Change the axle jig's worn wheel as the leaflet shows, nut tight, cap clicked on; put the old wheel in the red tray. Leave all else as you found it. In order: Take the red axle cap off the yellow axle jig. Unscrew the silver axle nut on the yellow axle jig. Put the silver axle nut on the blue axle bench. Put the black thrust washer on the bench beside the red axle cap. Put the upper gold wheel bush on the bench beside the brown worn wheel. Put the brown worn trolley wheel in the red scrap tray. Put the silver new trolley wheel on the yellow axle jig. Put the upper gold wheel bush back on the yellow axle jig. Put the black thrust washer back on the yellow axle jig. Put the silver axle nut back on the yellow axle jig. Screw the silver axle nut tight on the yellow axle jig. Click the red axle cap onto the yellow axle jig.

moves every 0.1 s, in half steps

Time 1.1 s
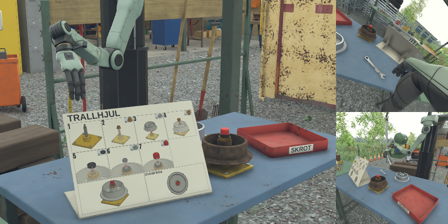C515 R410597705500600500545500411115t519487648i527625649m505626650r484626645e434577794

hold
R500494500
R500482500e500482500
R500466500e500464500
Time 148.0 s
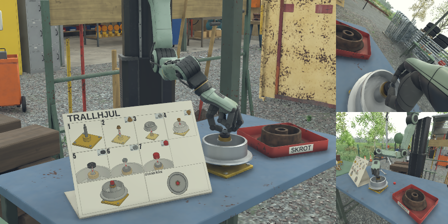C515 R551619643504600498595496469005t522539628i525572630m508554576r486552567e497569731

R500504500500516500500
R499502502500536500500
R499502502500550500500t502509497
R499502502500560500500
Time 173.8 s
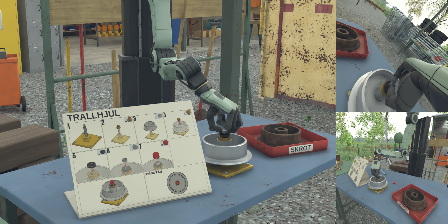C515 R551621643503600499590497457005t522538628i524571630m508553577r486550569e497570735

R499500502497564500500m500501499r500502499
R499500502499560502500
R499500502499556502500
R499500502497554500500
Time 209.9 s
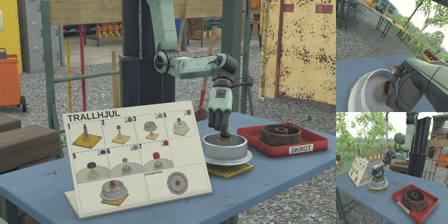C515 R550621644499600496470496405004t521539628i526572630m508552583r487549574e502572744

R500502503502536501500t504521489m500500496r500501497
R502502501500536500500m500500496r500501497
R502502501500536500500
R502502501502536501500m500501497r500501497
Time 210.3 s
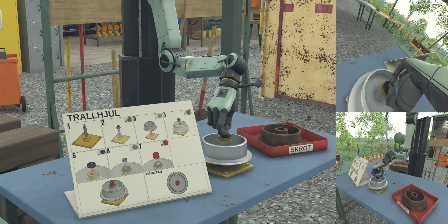C515 R550621644498600497446496416004t520539628i526572631m508552579r487550571e507570739

R500502503502536501500
R500502503502536501500
R500502503502536501500t508521488m500501498r500501498
R499504504500532500500
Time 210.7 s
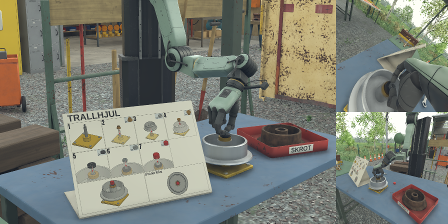C515 R550621644497600497426496432005t517539628i527572631m508553576r487551568e513568734

R499504504500524500500
R498504503503514500500
hold
hold
Rt506512495i500488494
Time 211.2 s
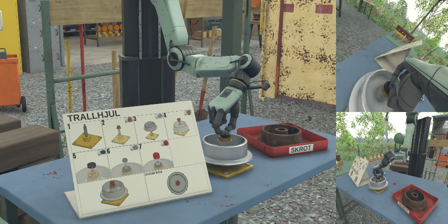C515 R550621644497600498422496438005t517539628i527572631m508554576r487551567e515566731

Rt500501500i500499500
Rt500499500i500501500
R499504504
Rt500498500i500501500
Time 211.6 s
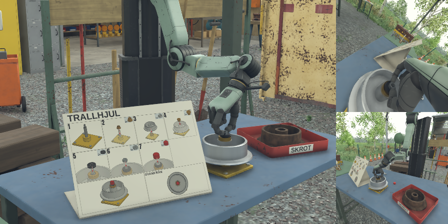C515 R550621644497600498421497439006t517538628i527573631m508554576r487551567e515566731

Rt500498500i500502500
Rt501494500i500506500m500500501r500500501
R500498500t503490502i499511500m500499506r500498506
R500486500t505490502i496511500m500499507r500497508
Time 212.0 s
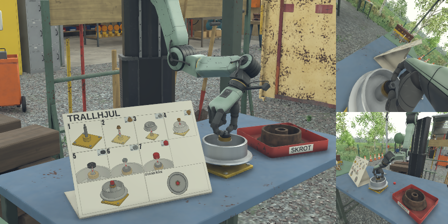C515 R550621645497600499421497439018t519530629i526582630m508553579r487550571e516566731

R498470499t504496500i496506500m500500507r500497508
R498454499t502502499i497499500m500500507r500499506
R500446500m500500506r500500504
R500454500
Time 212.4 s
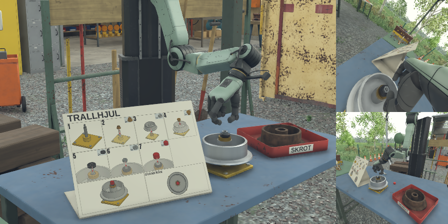C515 R550610644497600498421497439019t522530629i523583630m508552588r487548578e516566731

R500468500i500499500m500500502r500500502
R501484498r500500501
Rt501500500
R500500500
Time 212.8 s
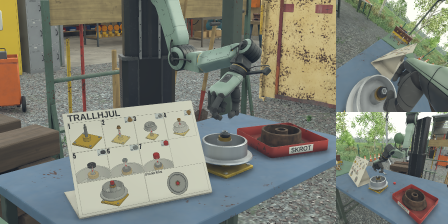C515 R550608644497600498421497439018t522530629i523582630m508552589r487548580e516566730

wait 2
Rt500498505i500504507m499500506
Rt500486515i501518517m498502524
Rt502474520i505533519m498527549
Rt499469514i507534510m500564551
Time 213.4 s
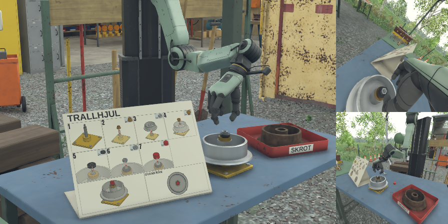C515 R550608644497600498421497439045t523516644i524603649m506557618r487548580e516566730

Rt497472504i506519502m502561532
Ri504509498m502541510
Rt498491498m501519500
hold
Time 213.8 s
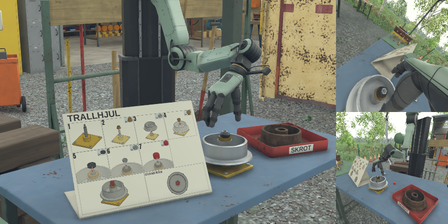C515 R550607644497600498421497439115t520489648i531625649m508621651r487548580e516566730

hold
hold
Ri498500500m499493500
Ri495500500m498462493
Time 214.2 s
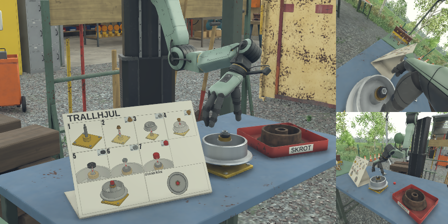C515 R550607644497600498421497439115t520487647i530626649m508620650r487548580e516566730

Ri491499500m499435468
Ri492499499m501442447
Ri494499500m505470455
Rm502494476
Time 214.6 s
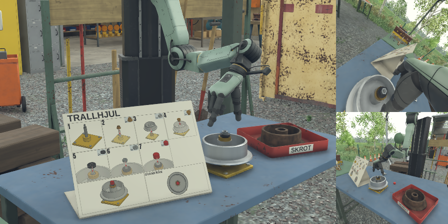C515 R550607644497600498421497439082t520487647i520623649m508554597r487548580e516566730

Ri499503499m499498490
hold
Rt500502500i500495501m500499497
R500500500498498499500t500505501i500490501
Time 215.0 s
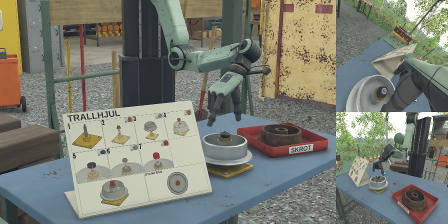C515 R550607644497600498421497439079t520489648i520621649m508553590r487548580e516566730

R500500500498494499500t500508501i500489501
R499502502500488500500t500509501i500491500
R500504500499482502500t500510500i500491500
R498506499499476502500t500510500i500490500
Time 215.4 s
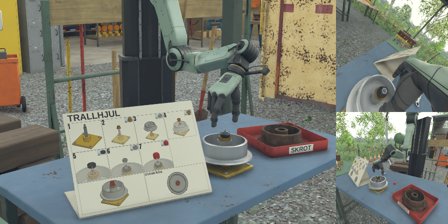C515 R550608644497600497428496430061t520500649i520607650m508553590r487548580e514567732

R498504499500472500500t500511500i500489495
R500506500500466497500t500509498i500489489
R501506498498460499500t500510493i502490485
R498508499500458500500t501511485i502492486
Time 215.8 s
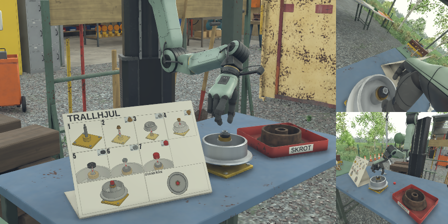C515 R550609644498600497450496413039t520514644i521592636m508553590r487548580e509569738

R500508500500456500500t502510483i502492492
R500510500498452499500t501508487i501491496
R498510499498450499500t501508494i501494499
R498508499498450499500t500510498i500495500
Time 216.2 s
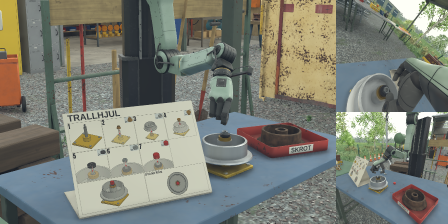C515 R550611644499600496485496401023t522526629i523582630m508553590r487548580e502572744

R500508497500452497500i500496500
R500510497501452498500t500504500i500500501
R498510499500454500500t500500499i501493498m500500498r500500499
R500508500498458499500t500497500i500499500m500499500r500500501
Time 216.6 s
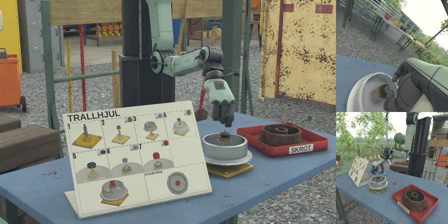C515 R550613643500600497521497402015t522531628i523577630m508553589r487548579e497572747

R500506500500460497500t500501500r500500501
R498506499501464498500t501502500i500499500m499500500r500501500
R498506499500468500500t501509497i501492496m500500497r500500497
R500506497500474500500t500501500i500501500m500501500r500500499
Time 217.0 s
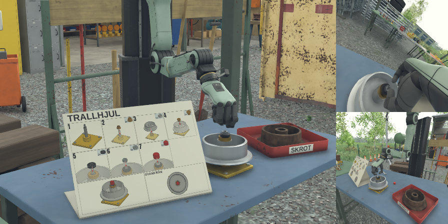C515 R550615643501600497547496412008t523536627i524574628m508552588r487549578e496572747

R501504498500480500500m500500501r500500501
R500502500500488500500
R500504500501494498500r500500501
R500512500501496498500
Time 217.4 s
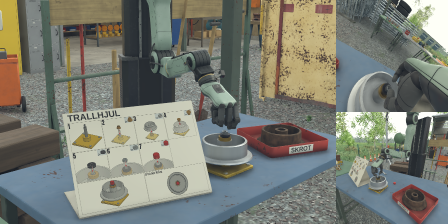C515 R550616643502600497554497416013t522533628i523579630m508552589r487549580e496572746

R498520499
R500524500
R500522500
R500512500
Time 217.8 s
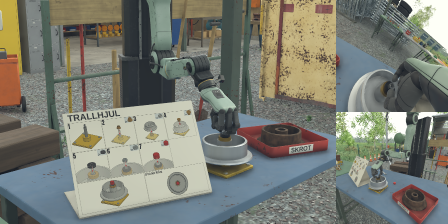C515 R550621643502600498555497416013t522533628i523579630m508552589r487549580e496572746

R499504502
hold
R500500500
Rt500501500i500499500
Rt500505500i500495500
hold
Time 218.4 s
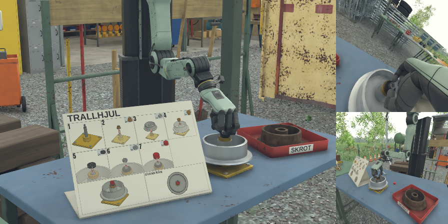C515 R550621643502600497554497416011t522535629i523578630m508552589r487549580e496572746

Ri500495500
Rt500499500i501495500
Rt500497500i501495500
R500500500500502500500t501501499i501497499
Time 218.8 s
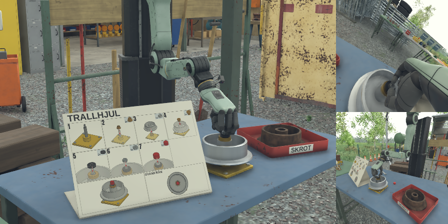C515 R550621643502600497554497416007t522536629i524572631m508552589r487549580e496572746

R500502500500510500500t501511495i502490494m500500497r500500497
R499502502500518500500t502520491i503483489m500500496r500500496
R499500502497526500500t502520490i503481488
R499498502499532502500t503522490i504479488m500500496r500500497
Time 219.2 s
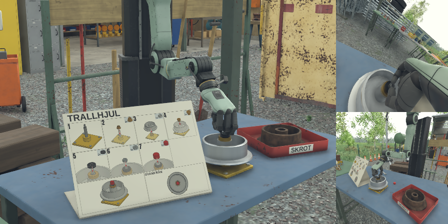C515 R550621643502600496543496410005t521538628i525571630m508552586r487549576e495573747

R499500502500534500500t504522489m500500496r500500497
R499500502500536500500i503478487m500500496r500500497
R499502502500536500500m500500496r500500497
R499502502500536500500i505478486m500500496r500501497
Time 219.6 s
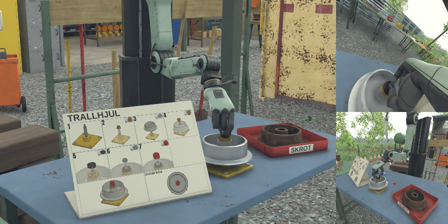C515 R550621643501600496518496402005t518538628i524572631m508552581r487549573e496573748

R499502502500536500500
R499502502500536500500t508522488m500501497r500501497
R500502503502536501500
R503502502502536501500
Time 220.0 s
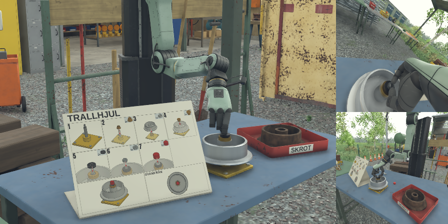C515 R549621643500600496491496400005t519538629i524571631m508553577r487550569e499572746

R506502502500536500500m500501499r500501498
R509502502500534500500
R510502500502528501500
R508502499500522503500
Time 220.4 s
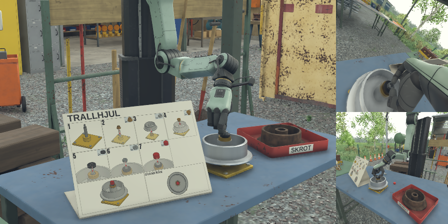C515 R549621644499600497466497406004t517539628i524570630m508554576r487551567e503571743

R507502500499512502500t510522488i504481488r500501500
R507502500500504500500
hold
hold
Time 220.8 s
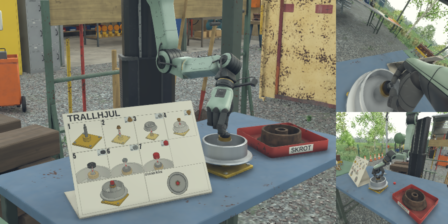C515 R549621644499600496461496408004t517539628i525570630m508554576r487552567e504571742

Rt506512495i502489495
R507502498t499500500i500499500
Rt500499500i499500500
Ri499501500
Rt501499500i500501500
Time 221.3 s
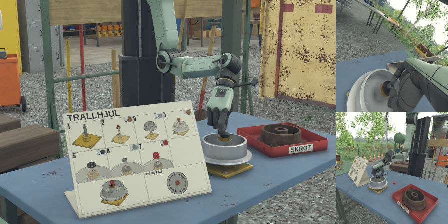C515 R549621644499600496461496408006t515538628i524571631m508554576r487552567e504571742

R504502501t501498500i500501500
Rt502494500i500505499m500500501
R503498500t505491500i499510499m500499506r500498505
R500486500i499511499m500500507r500498506
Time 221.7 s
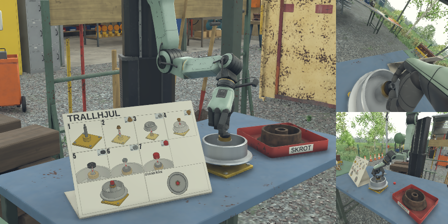C515 R550621644499600496461496408014t518532628i524577630m508554578r487551568e504571742

R500470500t504498500i499506500m500500507r500499506
R499454502i499501500m500500507r500499507
R500446500m500499506r500499506
R500456500m500499504
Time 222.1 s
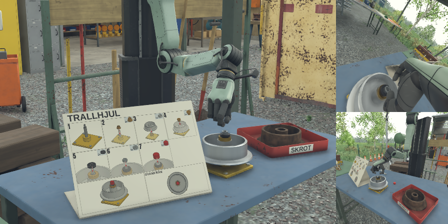C515 R550611644499600496461496408019t522530628i523583630m508553587r487549578e505571741

R500468500m500499502r500499502
R500484500
R501494498r500500501
hold
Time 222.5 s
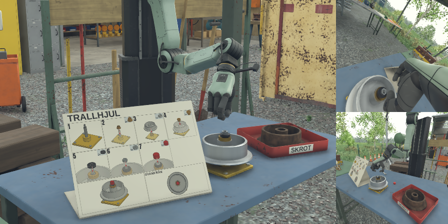C515 R550607644499600496461496408018t522530628i523583630m508552589r487548580e505571740

hold
Ri500500501
Rt501498504i500504507m500500505
Rt501487515i501517517m499503524
Rt502470520i503532518m498527549
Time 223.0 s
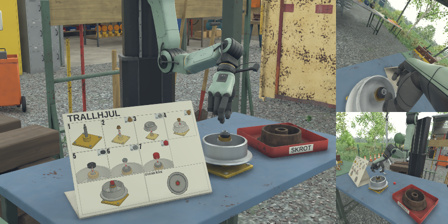C515 R550607644499600497461496408033t523522639i523595644m507553607r487548580e505570740

Rt497463513i504532510m500564551
Rt498473504i507522501m501561532
Rt497488499m502542510
Rt499495499i504504499m501519500
